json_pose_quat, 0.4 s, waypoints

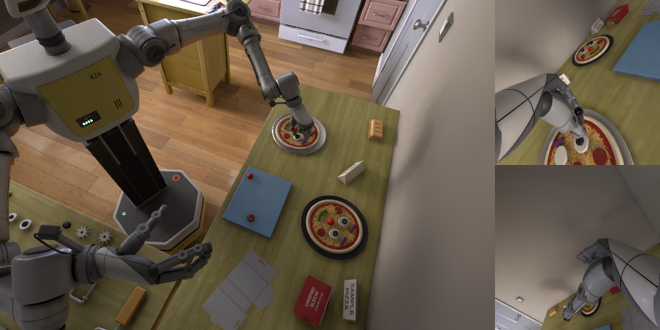R 709 -38 1345, -10 98 -17, 99 10 2, 104, tips 9 -10 133, 25 112 135, 7 113 135, -11 113 131. L 529 584 938, 2 0 -100, -100 3 -2, 7, tips 17 -34 122, 18 -68 123, 7 -47 78, -11 -43 70. Camera 917 -65 1831, -40 37 -84, 67 74 0
{"right": {"position": [0.709, -0.038, 1.345], "rotation": [0.474, -0.509, -0.571, -0.436], "gripper": 0.104, "thumb": [0.009, -0.010, 0.133], "index": [0.025, 0.112, 0.135], "middle": [0.007, 0.113, 0.135], "ring": [-0.011, 0.113, 0.131]}, "left": {"position": [0.529, 0.584, 0.938], "rotation": [0.007, -0.697, 0.717, -0.010], "gripper": 0.007, "thumb": [0.017, -0.034, 0.122], "index": [0.018, -0.068, 0.123], "middle": [0.007, -0.047, 0.078], "ring": [-0.011, -0.043, 0.070]}}

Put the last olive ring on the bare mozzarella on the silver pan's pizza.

{"left": {"position": [0.506, 0.674, 0.917], "rotation": [0.009, -0.748, 0.664, -0.007], "gripper": 0.006, "thumb": [0.017, -0.034, 0.121], "index": [0.018, -0.067, 0.123]}}
